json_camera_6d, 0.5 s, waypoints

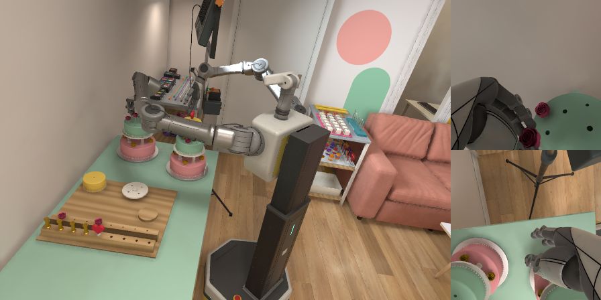R -262 -306 1814, -74 56 -36, 18 68 71, 45, tips 26 88 116, 35 145 115, 6 155 121, -23 146 116. L -513 -207 1688, -18 84 51, 92 33 -23, 22, tips 15 -31 134, 26 -69 135, 7 -69 135, -11 -47 60. Base. Camera 1027, 15 -85 -50
{"right": {"position": [-0.262, -0.306, 1.814], "rotation": [-0.644, -0.466, 0.606, 0.176, 0.681, 0.711], "gripper": 0.045, "thumb": [0.026, 0.088, 0.116], "index": [0.035, 0.145, 0.115], "middle": [0.006, 0.155, 0.121], "ring": [-0.023, 0.146, 0.116]}, "left": {"position": [-0.513, -0.207, 1.688], "rotation": [0.359, -0.424, 0.831, 0.916, 0.332, -0.227], "gripper": 0.022, "thumb": [0.015, -0.031, 0.134], "index": [0.026, -0.069, 0.135], "middle": [0.007, -0.069, 0.135], "ring": [-0.011, -0.047, 0.060]}, "base": [0.000, 0.000, 0.000]}

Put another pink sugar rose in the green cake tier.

{"right": {"position": [-0.261, -0.307, 1.815], "rotation": [-0.645, -0.466, 0.606, 0.176, 0.681, 0.711], "gripper": 0.045, "thumb": [0.026, 0.089, 0.116], "index": [0.035, 0.144, 0.115], "middle": [0.006, 0.155, 0.121], "ring": [-0.023, 0.146, 0.116]}, "left": {"position": [-0.507, -0.253, 1.780], "rotation": [0.477, -0.381, 0.792, 0.859, 0.394, -0.328], "gripper": 0.007, "thumb": [0.016, -0.042, 0.131], "index": [0.025, -0.063, 0.134], "middle": [0.007, -0.065, 0.133], "ring": [-0.011, -0.046, 0.061]}, "base": [0.000, 0.000, 0.000]}
